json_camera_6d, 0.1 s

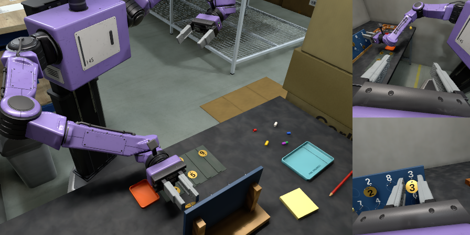R 27 196 651, 55 51 -66, -84 35 -42, 30. L 49 -267 958, -64 72 -28, -69 -36 63, 94. Camera 1554, 1 -76 -65
{"right": {"position": [0.027, 0.196, 0.651], "rotation": [-0.016, -0.783, -0.621, -0.837, 0.350, -0.420], "gripper": 0.030}, "left": {"position": [0.049, -0.267, 0.958], "rotation": [-0.354, -0.596, -0.721, -0.686, -0.359, 0.633], "gripper": 0.094}}

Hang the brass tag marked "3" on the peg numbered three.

{"right": {"position": [0.031, 0.199, 0.649], "rotation": [-0.015, -0.783, -0.621, -0.837, 0.350, -0.421], "gripper": 0.029}, "left": {"position": [0.049, -0.267, 0.958], "rotation": [-0.353, -0.596, -0.721, -0.686, -0.359, 0.633], "gripper": 0.094}}
